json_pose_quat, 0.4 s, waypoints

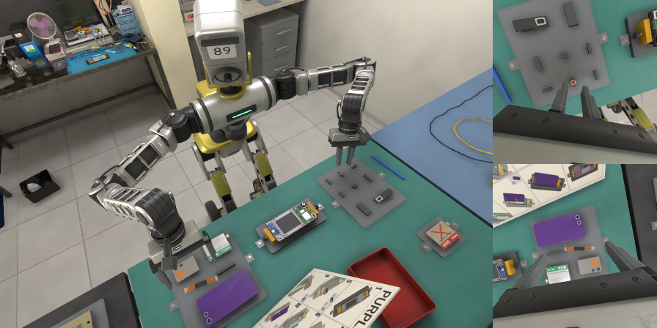R 507 -348 134, 35 2 -94, 4 -100 0, 110. L 396 241 70, 27 -14 -95, -45 -89 0, 25. Base. Camera 766 -285 763, -59 25 -76, 47 88 -7
{"right": {"position": [0.507, -0.348, 0.134], "rotation": [0.005, -0.984, -0.019, -0.177], "gripper": 0.110}, "left": {"position": [0.396, 0.241, 0.070], "rotation": [0.036, 0.961, -0.230, 0.147], "gripper": 0.025}, "base": [0.000, 0.000, 0.000]}

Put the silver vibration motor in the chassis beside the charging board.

{"left": {"position": [0.409, 0.237, 0.026]}}
